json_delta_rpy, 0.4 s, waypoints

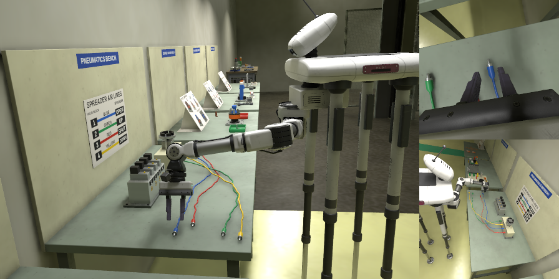R 751 413 859, 6 43 -90, 99 -13 0, 34. Base. Camera 622 1487 1420, 0 -97 -26, -100 2 -5

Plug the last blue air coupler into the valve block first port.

{"arm": {"position": {"x": 3.4, "y": 6.5, "z": -44.2}, "rotation": {"roll": -0.1, "pitch": 0.0, "yaw": 1.8}}, "base": {"forward": -0.1, "left": 0.0, "turn_left": 0.0}}
